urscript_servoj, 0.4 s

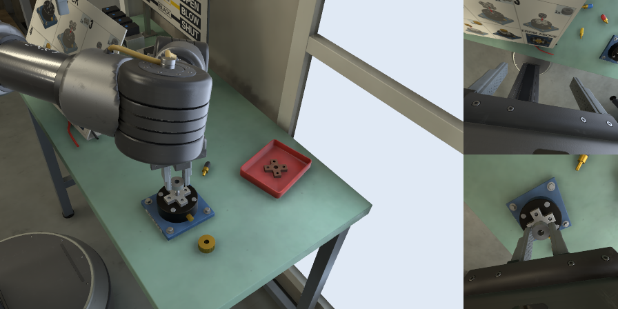R joints 101 68 -120 127 -71 -8 -108, 365 -420 96, 0 0 -100, 96 -27 0, 28. L joints 134 -3 -94 119 -60 34 -140, 315 -33 351, 0 0 -100, 0 -100 0, 110. Torso joints 806. Camera 53 -922 749, 49 53 -70, 78 -62 7
servoj([1.7611, 1.1828, -2.0926, 2.2187, -1.2478, -0.1442, -1.8793]) # right
rq_move(189) # right
servoj([2.3390, -0.0573, -1.6355, 2.0768, -1.0488, 0.6012, -2.4391]) # left
rq_move(0) # left
set_torso([0.806])

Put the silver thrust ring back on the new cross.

servoj([1.7594, 1.1721, -2.1395, 2.2020, -1.2030, -0.1659, -1.8944]) # right
rq_move(212) # right
